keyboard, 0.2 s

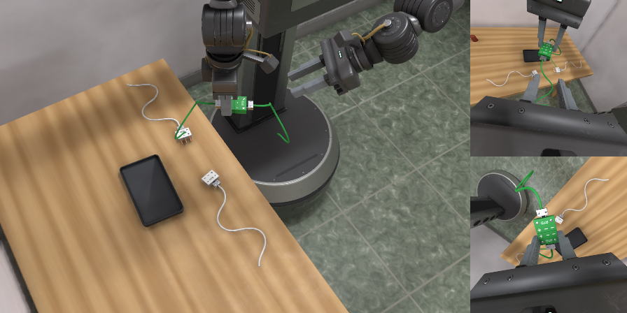R 10 859 688, 4 100 0, -1 0 -100, 35. L 151 829 715, -83 55 -8, -9 0 100, 34. Camera 1928, 3 84 54, 100 -3 0

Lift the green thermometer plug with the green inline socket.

R> d24 w10 q3 x10 L> a12 f10 s1
